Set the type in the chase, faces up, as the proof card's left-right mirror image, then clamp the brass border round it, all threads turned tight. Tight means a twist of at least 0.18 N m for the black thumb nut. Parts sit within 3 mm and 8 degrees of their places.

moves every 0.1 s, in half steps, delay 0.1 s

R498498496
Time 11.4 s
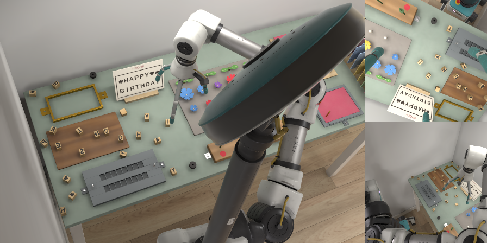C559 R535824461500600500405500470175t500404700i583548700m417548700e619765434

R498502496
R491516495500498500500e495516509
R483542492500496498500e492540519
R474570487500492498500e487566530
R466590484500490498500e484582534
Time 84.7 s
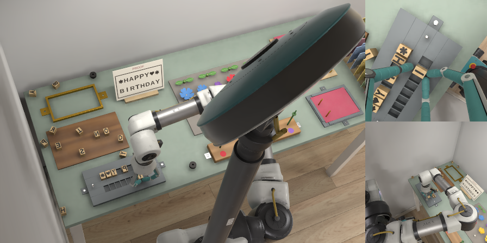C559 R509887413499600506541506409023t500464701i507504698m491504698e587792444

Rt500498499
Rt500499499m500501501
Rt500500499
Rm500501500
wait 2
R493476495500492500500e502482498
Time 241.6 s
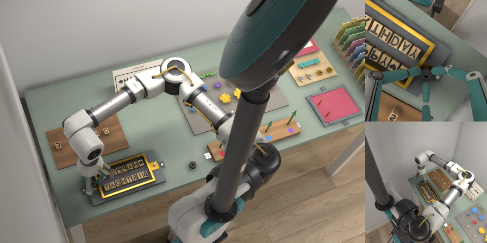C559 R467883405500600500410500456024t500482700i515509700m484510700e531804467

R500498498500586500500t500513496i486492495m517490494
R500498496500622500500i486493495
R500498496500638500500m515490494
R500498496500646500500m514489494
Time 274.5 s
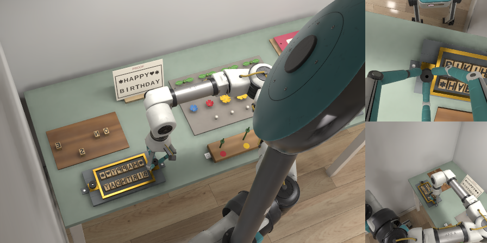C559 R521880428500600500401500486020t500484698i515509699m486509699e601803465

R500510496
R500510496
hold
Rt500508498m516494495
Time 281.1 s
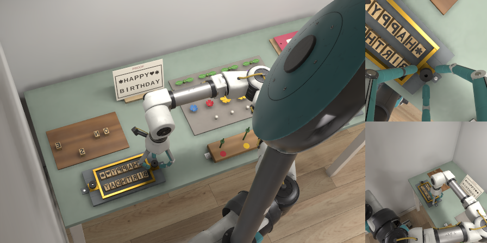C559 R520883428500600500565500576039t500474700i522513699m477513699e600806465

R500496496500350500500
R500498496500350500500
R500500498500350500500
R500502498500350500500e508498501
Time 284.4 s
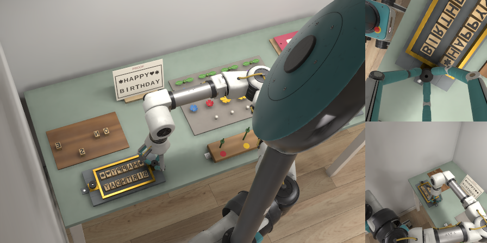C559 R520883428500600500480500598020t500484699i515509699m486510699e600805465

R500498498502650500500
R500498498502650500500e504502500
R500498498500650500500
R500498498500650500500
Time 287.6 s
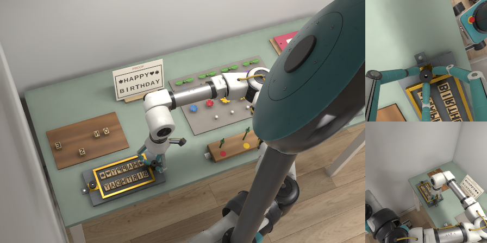C559 R520883428500600500470500405031t500478700i519512699m481511699e600808465

R500494498500350500500t500496500e504492500
R500496498500350500500
R500496496500350500500
R500498496500350500500
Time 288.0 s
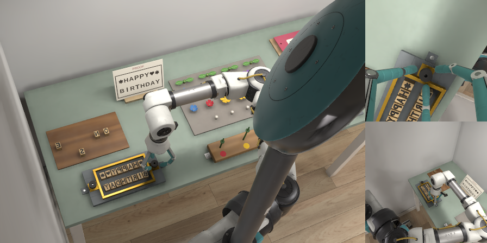C559 R520883428500600500551500414039t500474700i522513699m478513699e600807465

R500498496500350500500
R500498498500350500500e506496501
R498498498500350500500
R500496498500350500500
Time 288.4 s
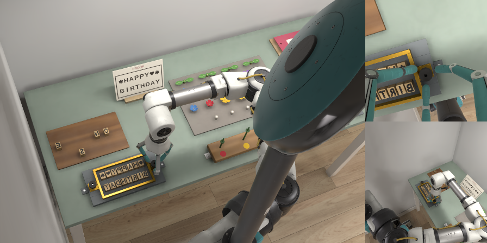C559 R520883428500600500598500481039t500474700i522513699m478513699e600806465

R500498496500350500500
R500498496500350500500e504496500
R500498498500350500500
R500498498500350500500
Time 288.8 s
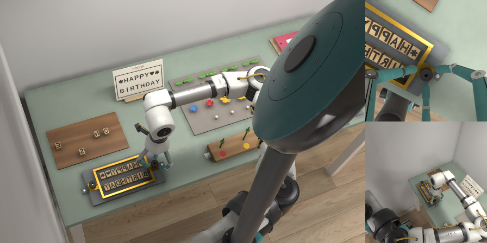C559 R520883428500600500580500560039t500474700i522513699m478513699e600806465

R500498498500352500500
R500498498500352500500
R500498498500350498500e502496500
R500500496500350498500
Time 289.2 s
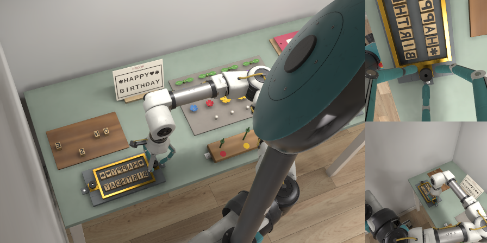C559 R520883428500600500509500600039t500474700i522513699m478513699e600806465

R500502496500350498500
R500502496498350500500
R500502498498350500500e508500501
R500500498500350500500
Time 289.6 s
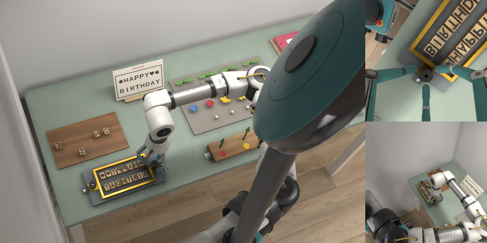C559 R520883428500600500431500573039t500474700i522513699m478513699e600805465

R500498498500350500500
R500498498500350500500
R500498498500376500500
R500498498500420500500
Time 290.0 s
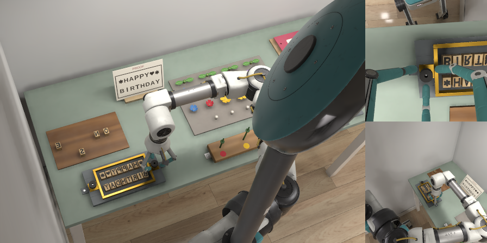C559 R520883428500600500400500500039t500474700i522513699m478513699e600805465

hold
hold
hold
hold
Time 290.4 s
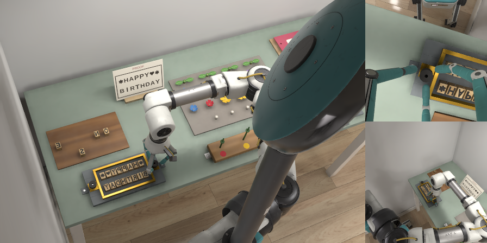C559 R520883428500600500401500483039t500474700i522513699m478513699e600805465

Rt500503500i498498500m502499500
R500498496500502500500t500505500i496497500m504498500
Rt500505500m504498500
R498498496500504500500t500505500i496498500m504498500
Rt500505500i496498500m504498500
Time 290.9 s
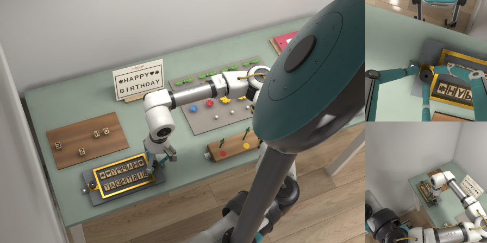C559 R520883428500600500401500484029t500479700i519511699m481511699e600805465

R500498498500504500500t500505500i496498500m504498500
R500498498t500500499i496498500m504498500
R500498498500510500500t500500499i500500501m499500500
R500498496500546500500t500508497i493496497m507495497e504496500
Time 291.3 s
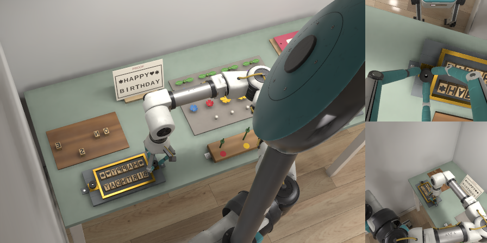C559 R520883428500600500401500486024t500481700i515509700m485509700e600805465

R500498496502586500500t500515496i485491494m515491494
R500498498502620500500t500519495i479488491m520488492
R498498498502638500500t500512497i485493495m513490495
R498498498500646500500t500511497e508502501
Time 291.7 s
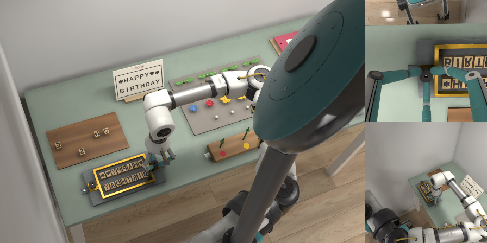C559 R520883428500600500405500532020t500484699i515507699m486510699e600805465

R498498498500650500500i484494495
R500498498500650500500t500512496i483494494m514489494
R500498498502650500500i484495495m513490495
R500498498502650500500t500511497e506502501
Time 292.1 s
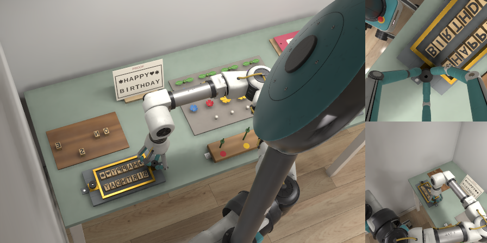C559 R520883428500600500460501592020t500484699i514507699m486509699e600806465

R500498498502650500500
R500498498500650500500
R500498498500650500500
R502498498502650500500e504502500
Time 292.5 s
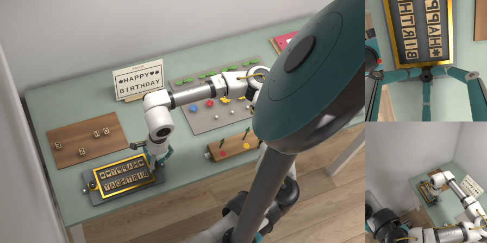C559 R520883428500600500542500591020t500484699i514508699m485509699e600806465

R502498496502650500500
R502498496502650500500
R502498496500650500500
R502498496500650500500t500511496i483494493m514488494e504502500
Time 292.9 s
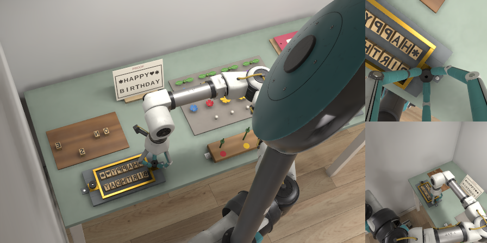C559 R520883428500600500596500530020t500484699i515508699m486509699e600807465

R500498496500650500500t500513495i480493492m516487493
R500498496502650500500t500515495i478492491m518486492
R500498496500650500500t500516495i478491491m519486491
R500498496500650500500m520486491
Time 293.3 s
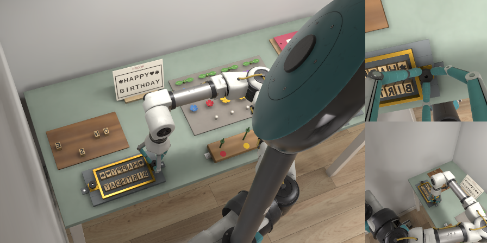C559 R520884428500600500586500449020t500484699i514508699m485509699e600807465

R500498496500650500500e504502500
R500498496500650500500
R498498496500650500500t500513496i481493493m516488493
R498498496500650500500
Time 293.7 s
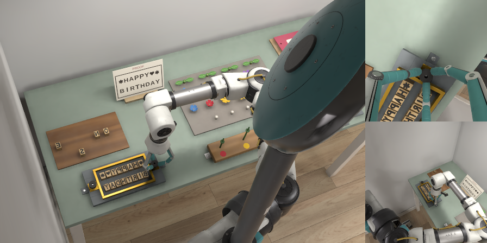C559 R520884428500600500519500402020t500484699i514508699m486509699e600808465

R498498496500650500500t500515496i479492492m519487492e502504500
R498498496502650500500t500515495i478492491m520486491
R498498496500642500500
R498498496500604500500
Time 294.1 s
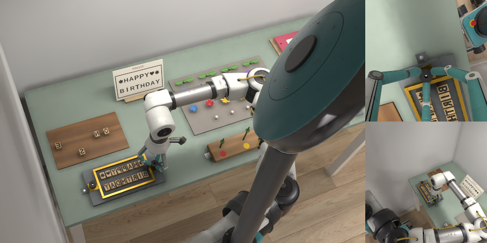C559 R520884428500600500440500420020t500484699i514508699m486509699e600808465

hold
hold
hold
R498496498500502500500
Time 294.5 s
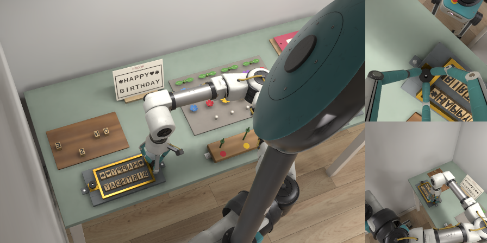C559 R520884428500600500416500446020t500484699i514508699m485508699e600809465

hold
hold
Rt500508498i489496496m510493496
R498498498500490500500t500501500i499500500m500500501
R498498498500452500500t500499500i501500500m499500500
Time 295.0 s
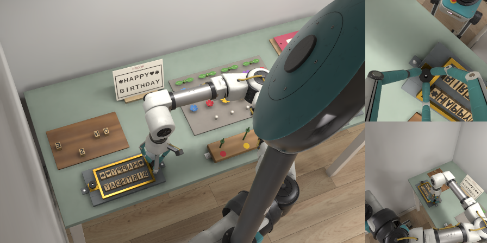C559 R520884428500600500416500447021t500483699i514508699m485509699e600809465

R498498498500408500500t500499500i501501500m499501500
R498496498500374500500t500499499i501501499m499501499e504492500
R500494496500358500500t500498500i502501500m498502500
R500494496500352500500t500493500i507503500m494503500
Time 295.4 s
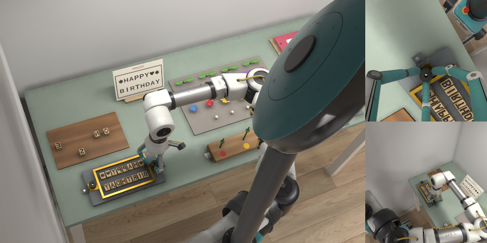C559 R520883428500600500451500413025t500481699i516510699m483510699e600808465

R502494496500350500500i507504500
R500496498500350500500i504502500
R500496498500350500500m499501500e506494501
R500498498500350500500
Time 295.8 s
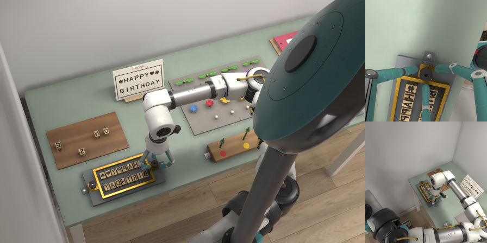C559 R520883428500600500532500405039t500474699i523513699m478513699e600808465

R500498498500350500500
R500498498500350500500
R500496496500350500500e506494501
R500498496500350500500
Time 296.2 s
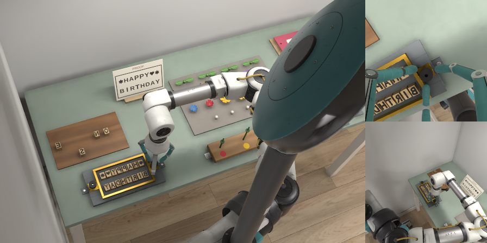C559 R520883428501600500592499461039t500474699i523513699m478513699e600807465

R500498496500350500500
R500498498498350500500
R500498498498350500500
R500498498498350500500e510496501
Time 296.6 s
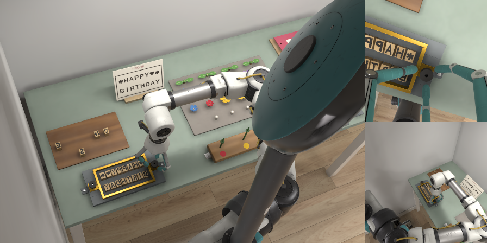C559 R520883428500600500591500542039t500474699i523513699m478513699e600807465

R500498498500350500500
R500498498500350500500
R502498496500350500500
R500500496500350500500
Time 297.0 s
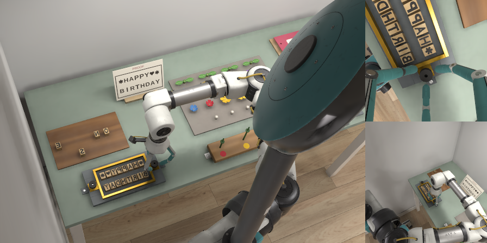C559 R520883428500600500529500596039t500474699i523513699m478513699e600806465

R500500498500352500500e506498501
R500502498500352500500
R500502498500350500500
R500500498500350500500
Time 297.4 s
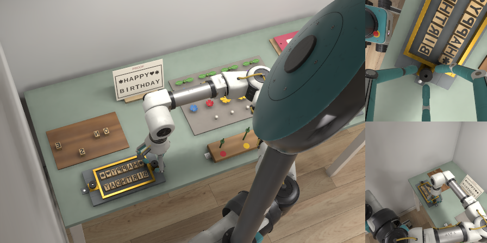C559 R520883428500600500448500586039t500474699i523513699m478513699e600806466

R500498496500350500500e504496500
R500498496500350500500
R500498496500358500500
R500498498500396500500
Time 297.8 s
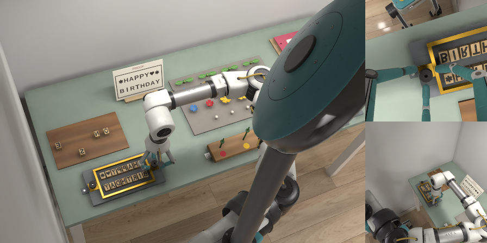C559 R520883428500600500402500519039t500474699i523513699m478513699e600805465

hold
R500498498
hold
hold
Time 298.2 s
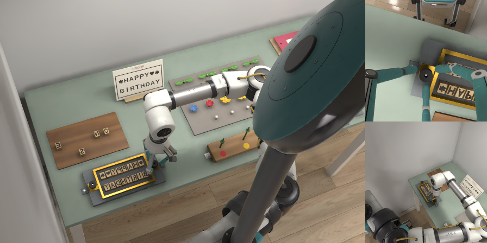C559 R520883428500600500401500484039t500474699i523513699m478513699e600805465

hold
Rt500504500i497498500m504498500
hold
R500498498500502500500t500504500i497498500m504498500
Rt500504500i497498500m504498500
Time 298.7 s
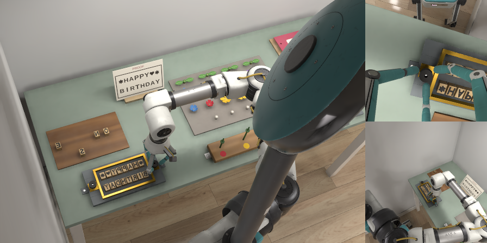C559 R520884428500600500401500484031t500478699i520511699m482511699e600805465

R500498498500504500500t500504500i497498500m504498500
Rt500504500i497498500m504498500
R500498496500504500500t500504500i497499500m499500500
R500498496500510500500t500499500i497499500m499500500
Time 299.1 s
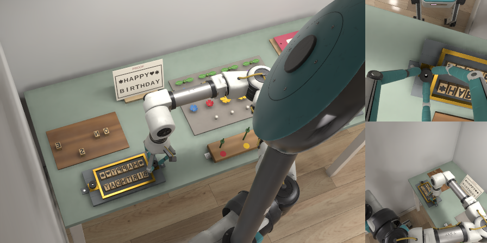C559 R520884428500600500401500486024t500482700i516509699m484510700e600805465

R500498496500546500500i496498500
R498498496500586500500t500505499i496498499m506496499e502498500
R500498498500620500500t500512497i489494496m513492496
R500498498500638500500t500511497
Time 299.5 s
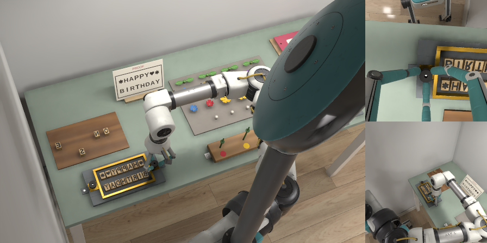C559 R520884428500600500403500523022t500483699i515507699m485509700e600805465

R500498498500646500500t500511496i487494495m513492495
R498498498502650500500t500512496i486494495m513491495
R498498498502650500500i485494494m514491494e502500500
R498498498502650500500i485493494
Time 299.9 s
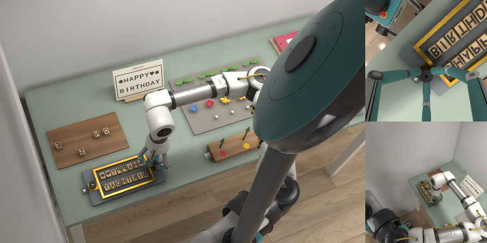C559 R520884428500600500451500587021t500483699i515507699m485509699e600806465

R500498498500650500500t500514496i483492494m516490494
R500498498500650500500t500516495i481491493m518489493
R500498498500650500500i480491492m519488492e508502501
R500498498500650500500
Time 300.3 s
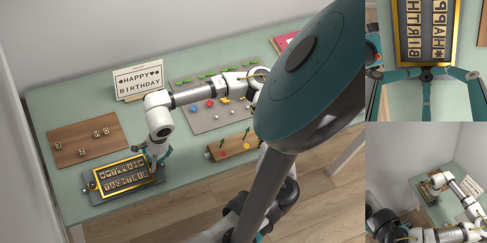C559 R520884428500600500532500595020t500484699i515507699m486509699e600807465

R500496498502650500500m519488492
R500498498502650500500
R500498498502650500500
R500498498500650500500e508502501
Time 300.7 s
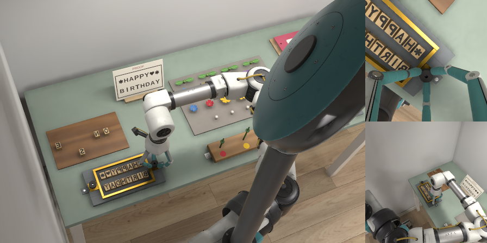C559 R520884428500600500592500539020t500484699i515507699m486509699e600807465

R500496498500650500500
R500496498500650500500
R500498496502650500500
R502498496502650500500
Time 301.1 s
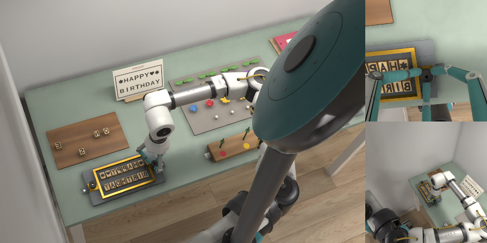C559 R520884428500600500591500458020t500484699i515508699m486509699e600808465

R500498496502650500500e502502500
R500498496500650500500
R500496496500650500500
R500496496500650500500
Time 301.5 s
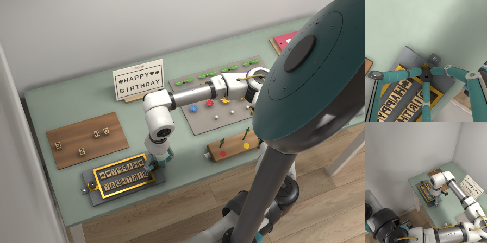C559 R520884428500600500529500404020t500484699i515508699m486509699e600808465

R500498496500650500500e504504500
R500498496500650500500
R500496496500650500500
R500498496500642500500
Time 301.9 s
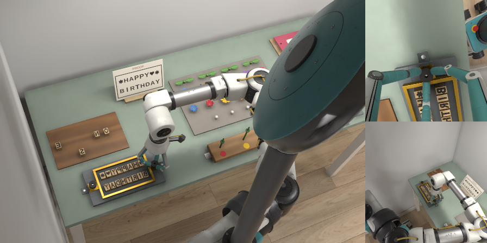C559 R520884428500600500448500414020t500484699i515508699m486509699e600809465

R500496496500602500500i479491492m520490492
R500496496500558500500
hold
hold
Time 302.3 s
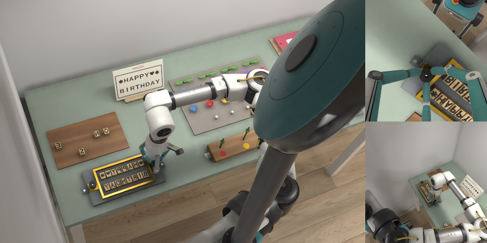C559 R520884428500600500416500446020t500484699i515508699m486509699e600810465

hold
hold
Rt500508498i489495497m510495497
R498498496500490500500t500499500i500500501m500500501
R498498496500450500500i501500500m499500500e504494502
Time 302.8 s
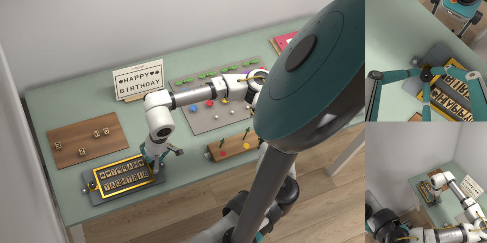C559 R520884428500600500416500445022t500483699i515508699m485509700e600810465

R498498496500404500500t500499499i501501499m499501499
R500496498500370500500t500499499i502501499m499502499
R500494498500354500500t500498500i502501500m499502500
R500494498500348500500t500493500i506504500m494503500e504492500
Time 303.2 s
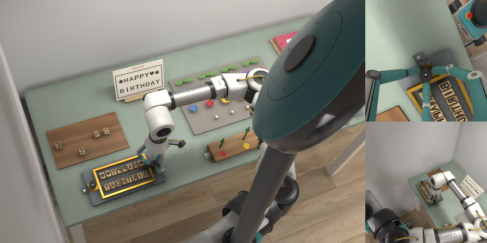C559 R520884428500600500462500407027t500480699i517509699m483511699e600809465

R500494498500346500500t500494501
R500496498500346500500
R500496496500346500500
R500498498500346500500i500500501
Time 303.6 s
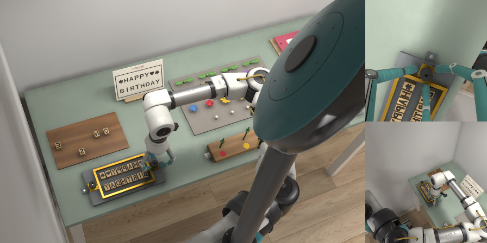C559 R520883428501600500546499411039t500474700i523513699m478513699e600808465

R500498498500346500500e506494501
R500498498500346500500
R500498498500346500500
R500496496500346500500
